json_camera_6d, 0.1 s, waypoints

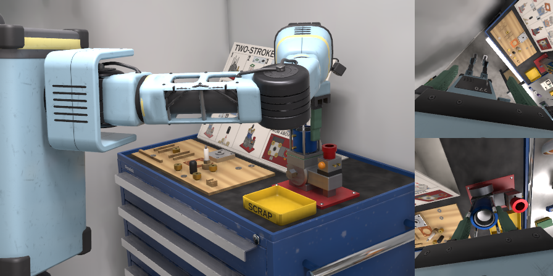R 218 -13 1451, 5 95 30, 55 22 -80, 53. L -300 -370 1547, 6 95 30, 93 6 -37, 110. Base. Camera 558, -6 -95 -29
{"right": {"position": [0.218, -0.013, 1.451], "rotation": [0.831, -0.208, 0.516, 0.554, 0.220, -0.803], "gripper": 0.053}, "left": {"position": [-0.300, -0.370, 1.547], "rotation": [0.375, -0.295, 0.879, 0.925, 0.061, -0.374], "gripper": 0.110}, "base": [0.000, 0.000, 0.000]}

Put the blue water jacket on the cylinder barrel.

{"right": {"position": [0.217, -0.011, 1.452], "rotation": [0.829, -0.213, 0.516, 0.556, 0.218, -0.803], "gripper": 0.041}, "left": {"position": [-0.300, -0.370, 1.547], "rotation": [0.375, -0.292, 0.880, 0.925, 0.059, -0.375], "gripper": 0.110}, "base": [-0.001, -0.001, 0.000]}
